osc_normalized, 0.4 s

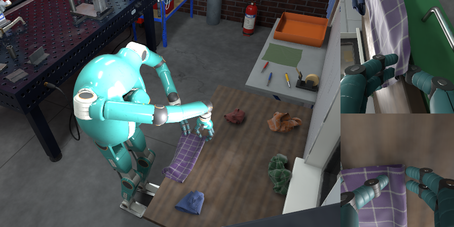R 465 124 804, 0 0 -100, 100 1 0, 25, tips 0 -22 145, 12 21 147, -12 21 147. L 358 123 790, 64 -64 -42, -30 30 -91, 0, tips 0 9 144, 12 -6 146, -12 -9 146. Base. Camera 806 -933 2078, -33 63 -70, 91 42 -4

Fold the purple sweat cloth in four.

[0.004, -0.001, -0.043, 0.000, 0.000, 0.000, 0.60, 0.000, 0.000, 0.000, 0.000, 0.000, 0.000, 0.000, 0.000, 0.000, 0.000, 0.000, 0.000, 0.000, 0.000, 0.000, 1.00, 0.000, 0.000, 0.000, 0.000, 0.000, 0.000, 0.000, 0.000, 0.000, 0.000, 0.000, 0.000]
